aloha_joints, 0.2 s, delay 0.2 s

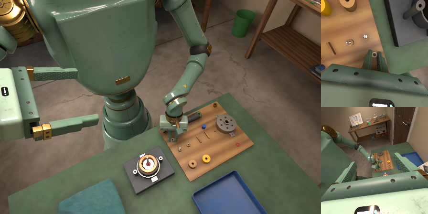R joints 67 51 -33 107 -81 91 -62, 415 -146 535, -3 91 -41, 100 2 -3, 110. L joints 22 28 -57 104 50 -91 -127, 369 107 26, 25 -13 -96, -51 -86 -1, 15. Torso joints 436. Base. Camera 683 -125 820, -50 27 -82, 48 88 0
[0.380, 0.489, -0.998, 1.813, 0.866, -1.582, -2.209, 0.13, 1.163, 0.894, -0.575, 1.859, -1.413, 1.596, -1.084, 1.00, 0.436, 0.000, 0.000, 0.000]

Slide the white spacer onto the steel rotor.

[0.394, 0.496, -0.958, 1.916, 0.955, -1.730, -2.142, 0.00, 1.160, 0.895, -0.574, 1.860, -1.413, 1.595, -1.085, 1.00, 0.437, 0.000, 0.000, 0.000]
